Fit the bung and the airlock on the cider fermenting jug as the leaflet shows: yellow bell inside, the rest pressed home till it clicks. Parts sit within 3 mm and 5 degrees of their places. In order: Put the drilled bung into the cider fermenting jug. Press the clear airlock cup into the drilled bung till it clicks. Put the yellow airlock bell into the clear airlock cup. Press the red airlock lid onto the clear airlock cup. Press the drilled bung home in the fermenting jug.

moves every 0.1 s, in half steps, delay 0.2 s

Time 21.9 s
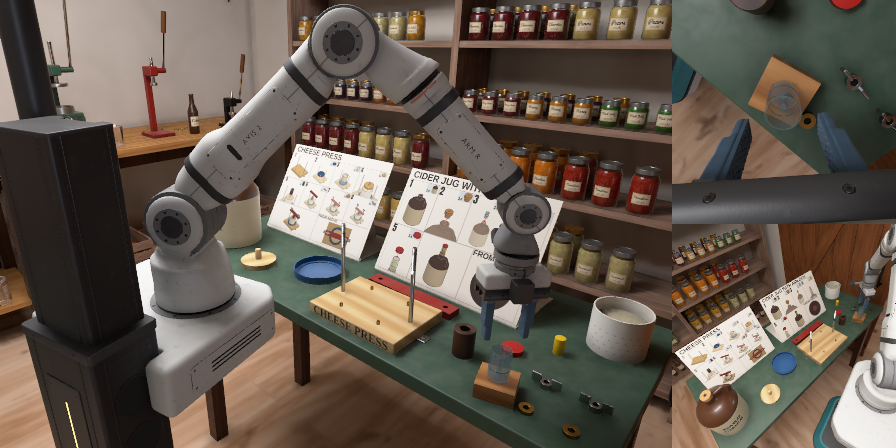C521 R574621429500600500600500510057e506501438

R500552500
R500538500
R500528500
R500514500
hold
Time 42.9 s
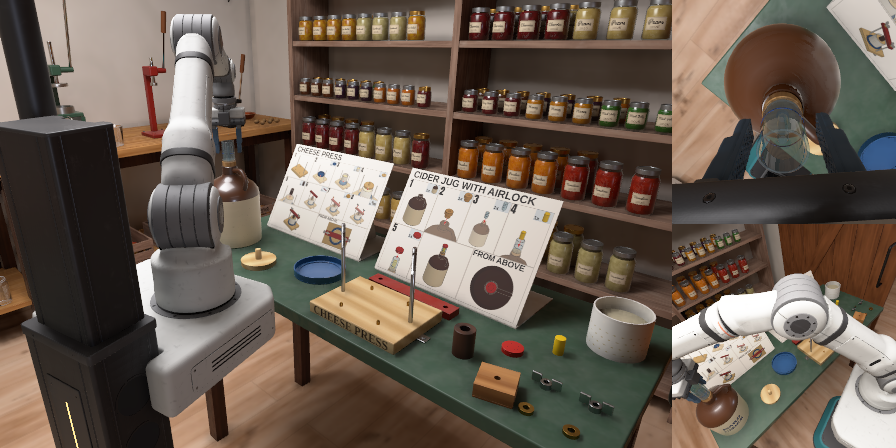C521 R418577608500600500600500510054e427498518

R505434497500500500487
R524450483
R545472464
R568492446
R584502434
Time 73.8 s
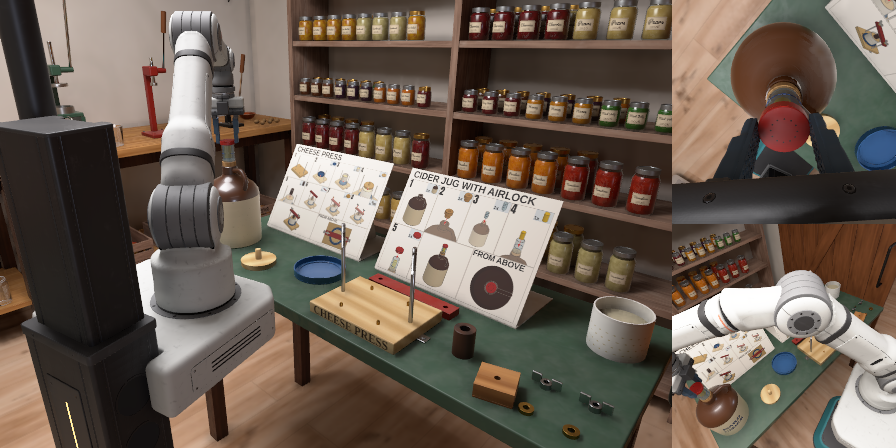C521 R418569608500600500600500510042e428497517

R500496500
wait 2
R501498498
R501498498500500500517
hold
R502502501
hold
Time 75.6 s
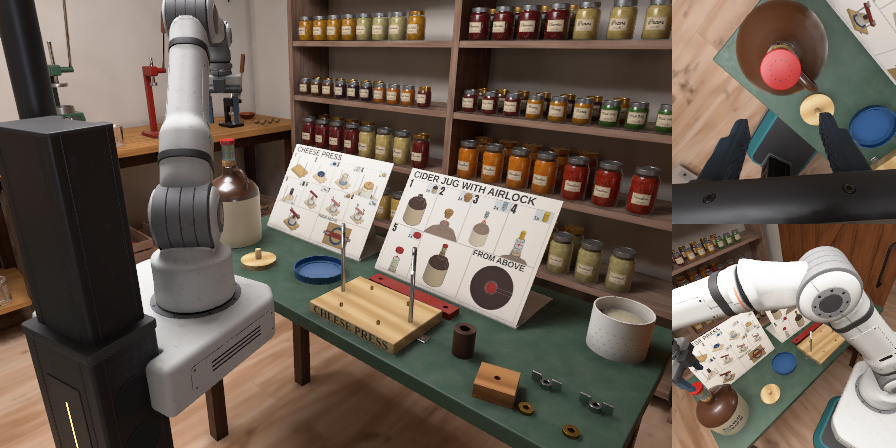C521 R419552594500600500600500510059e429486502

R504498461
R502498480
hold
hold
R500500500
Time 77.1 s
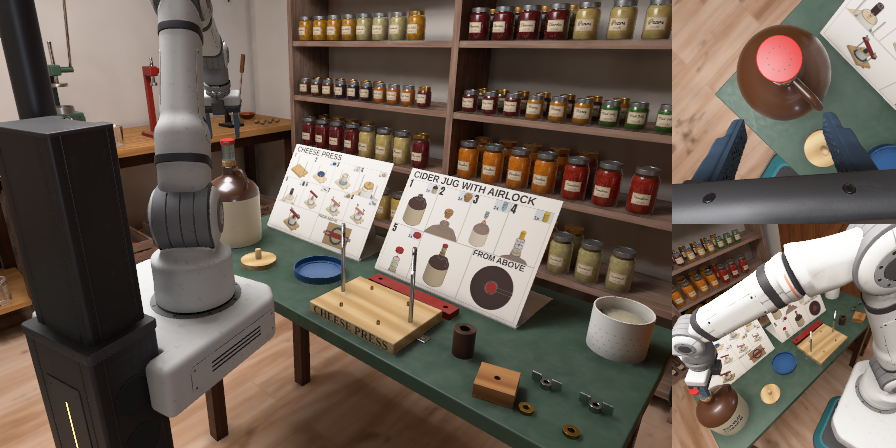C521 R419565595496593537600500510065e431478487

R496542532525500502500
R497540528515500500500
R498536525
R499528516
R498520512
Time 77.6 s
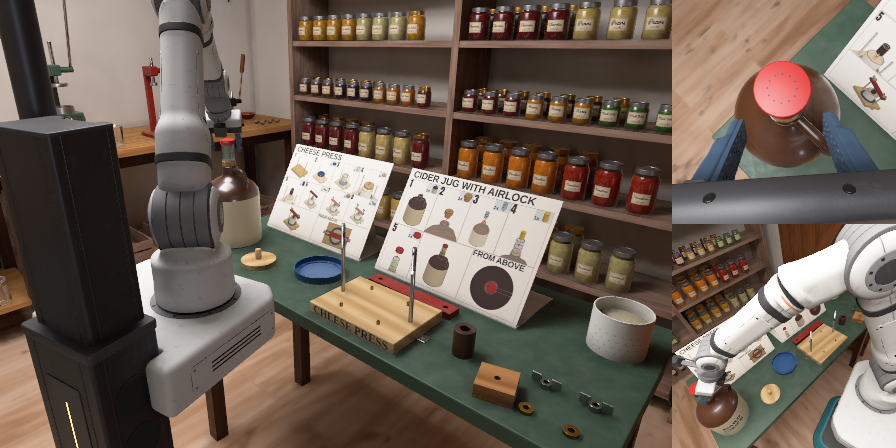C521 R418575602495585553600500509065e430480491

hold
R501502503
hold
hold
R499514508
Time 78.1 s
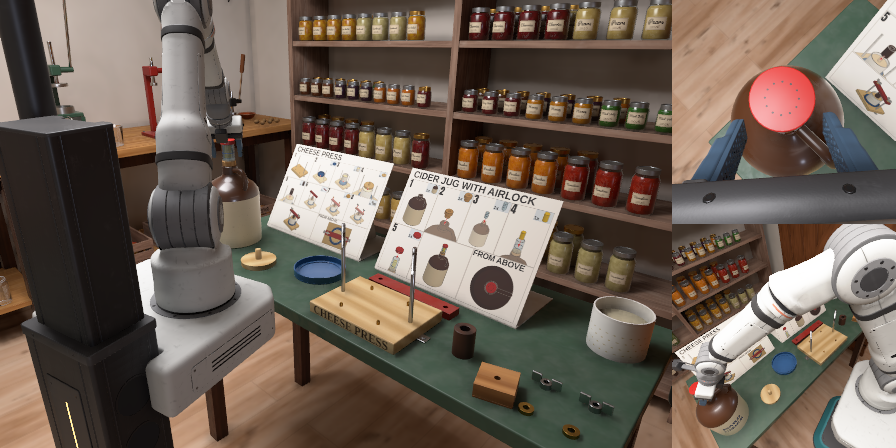C521 R418578604495585553600500509065e430481494

R501526517
R500532521
R499528516
R499514508
hold
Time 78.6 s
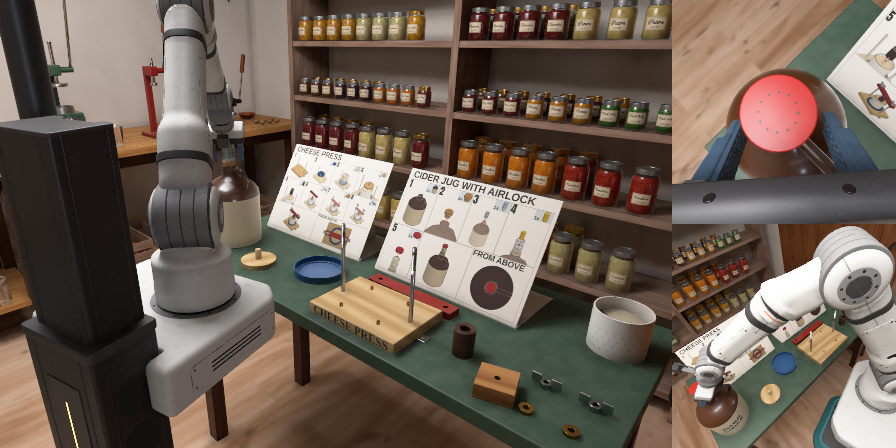C521 R418583608495585553600500509065e429484499

R500500500
R500500500500500500462
hold
hold
hold
hold
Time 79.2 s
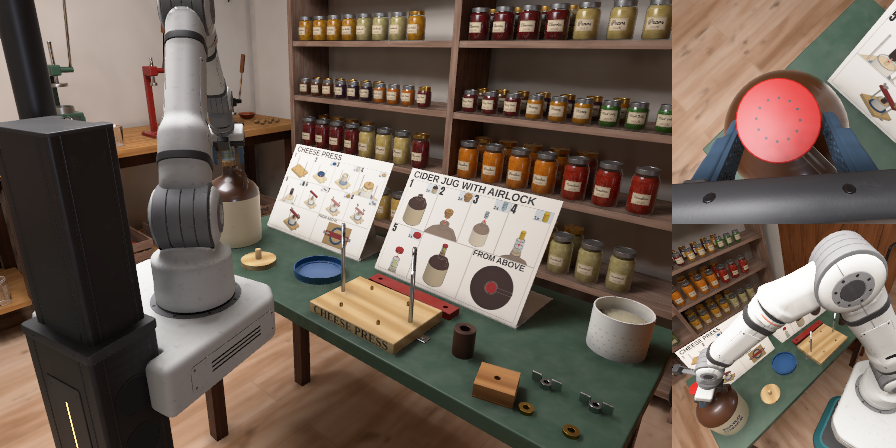C521 R418584608495585553600500509060e429484500

hold
hold
hold
hold
hold
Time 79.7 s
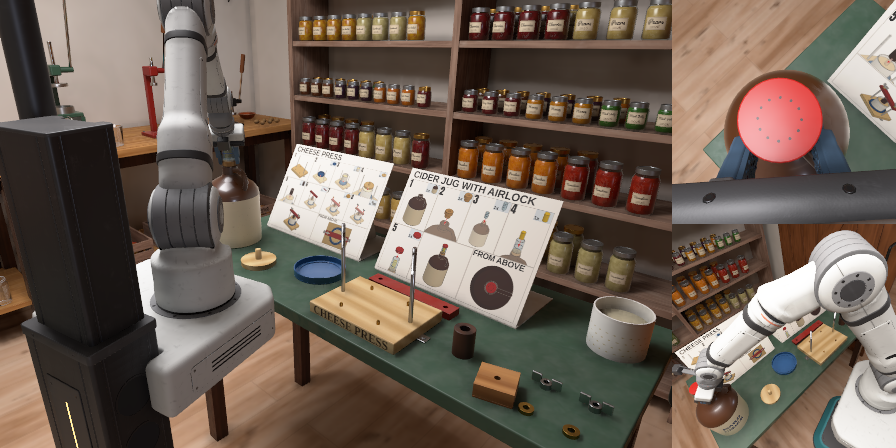C521 R418584608495585553600500509039e429484500

R500496500
R500492500
R500490500
hold
R500500500
R500506500
R500508500
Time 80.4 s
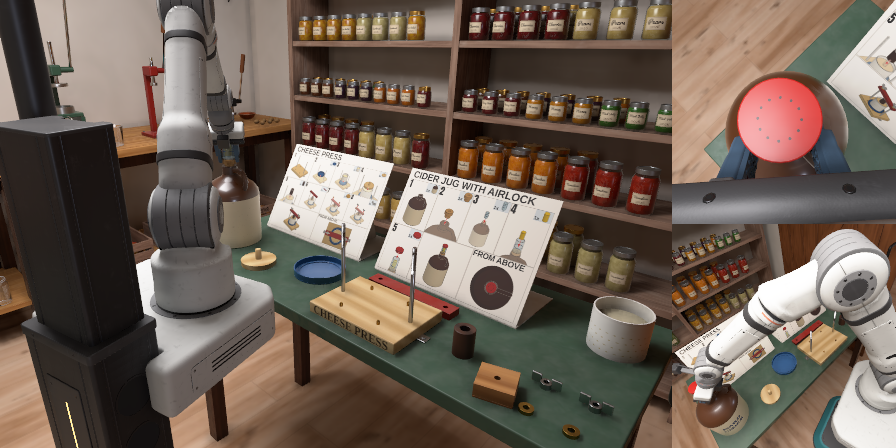C521 R418583608495585553600500509039e429484499

R500508500
R500508500
R499510502
R501516503
R501520504
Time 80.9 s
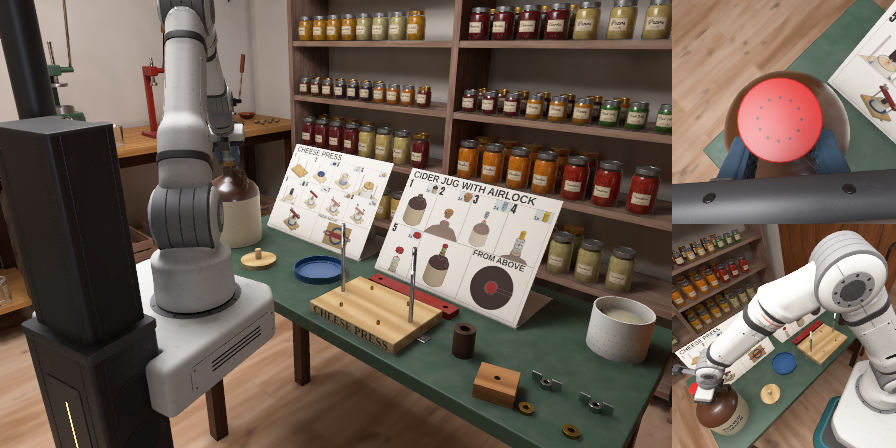C521 R418584608495585553600499509039e429484500

R501522504
R501524504497500501500
R501526504
hold
hold
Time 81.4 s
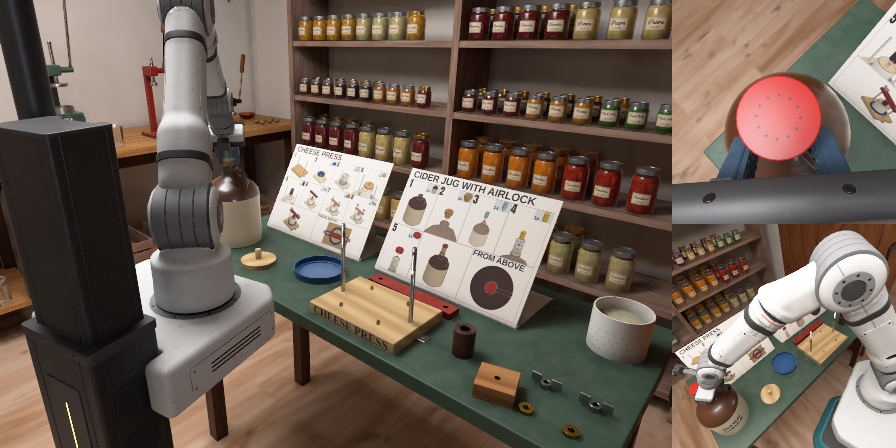C521 R418584608495584554600500510039e429484500

R501518504
R499512502
R500506500
R500502500
R501500498
R501496498
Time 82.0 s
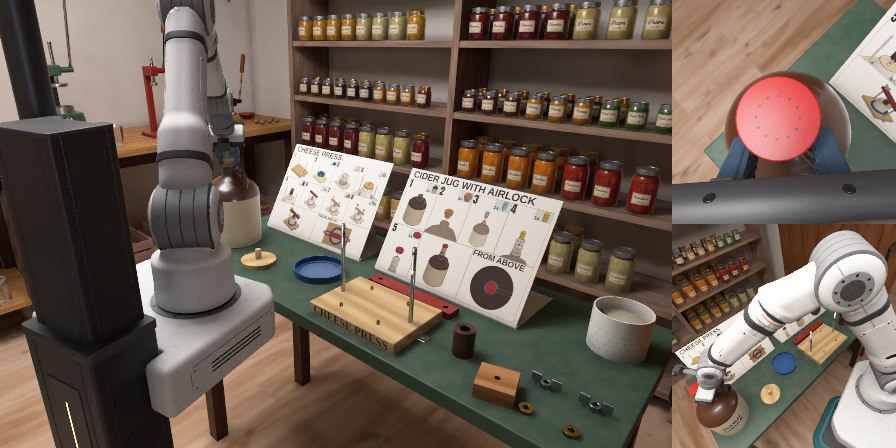C521 R418584608495584553600500510039e429484500

hold
R501494498
hold
hold
R501498498
R501500498500500500526
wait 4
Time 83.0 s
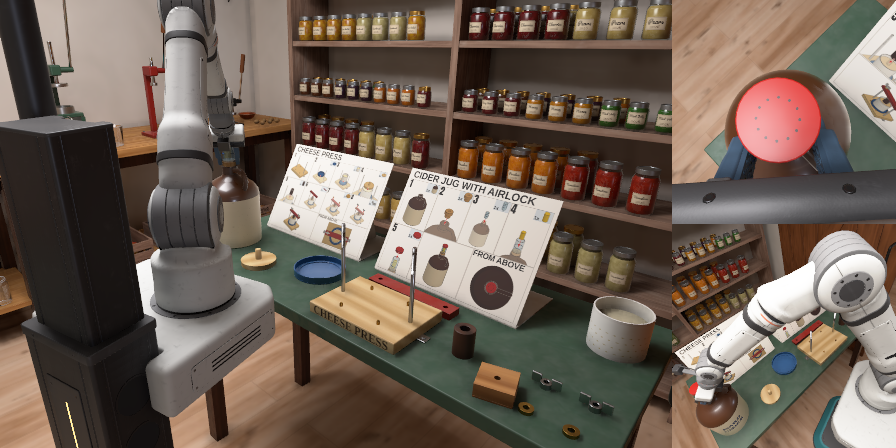C521 R418584608495585553600500510050e429484500

hold
R501498498
R501484490
R502464480
R503440465
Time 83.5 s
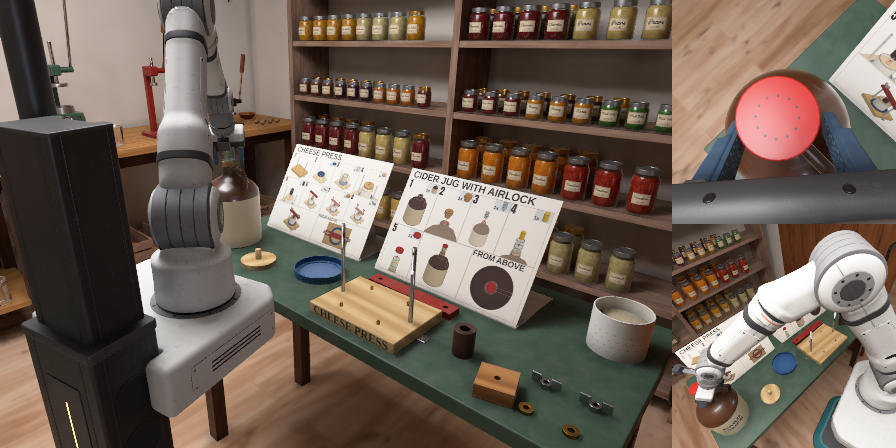C521 R418583607495585553600500510065e430484499

R504424455
R504412449
R503408451
R503416459
R504430468
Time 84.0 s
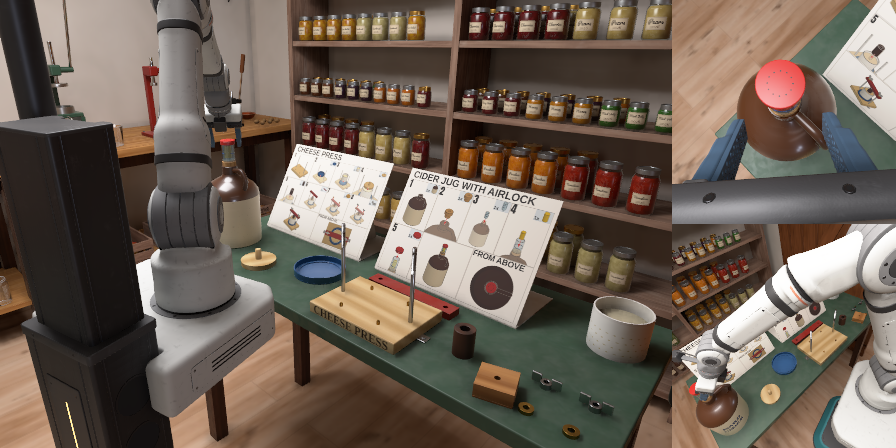C521 R419564596495585553600500510065e431476482

R503448478
R500464485
R500482494
hold
hold
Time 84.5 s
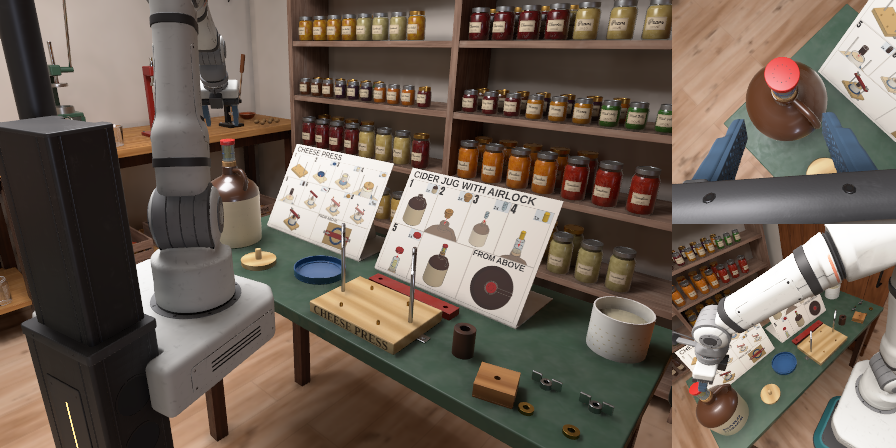C521 R419552591494585553600500510065e432473472

hold
hold
hold
hold
hold
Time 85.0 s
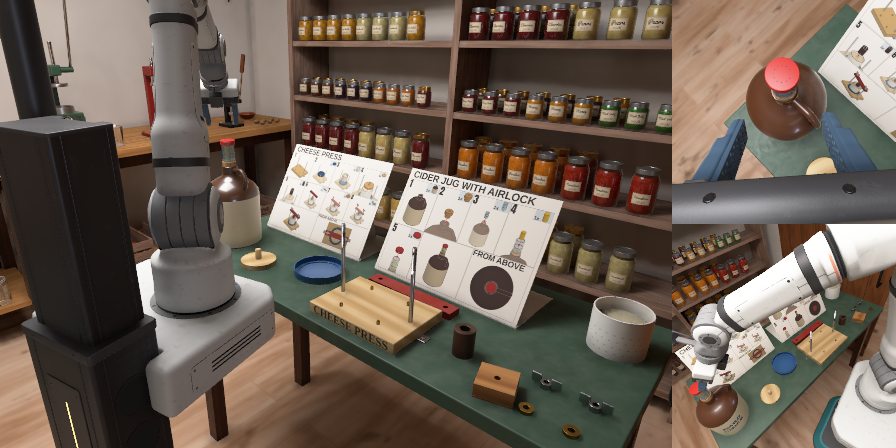C521 R419552591495585553600500510065e432473473

hold
hold
hold
hold
hold
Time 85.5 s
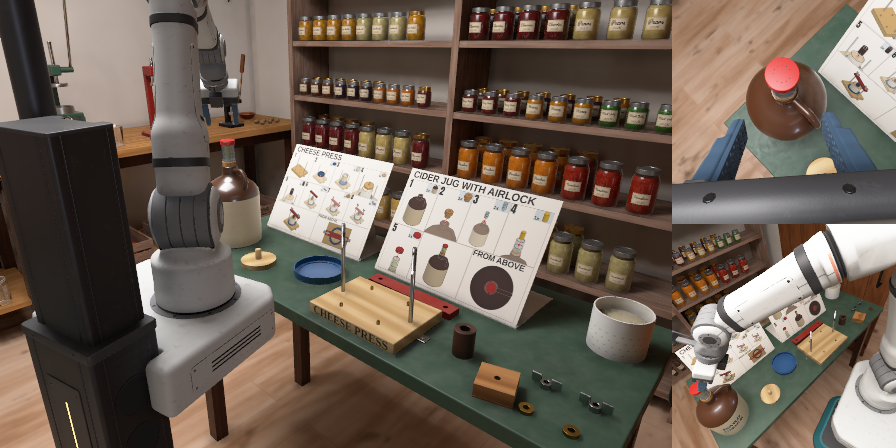C521 R419552591495585553600500510065e432473473

done
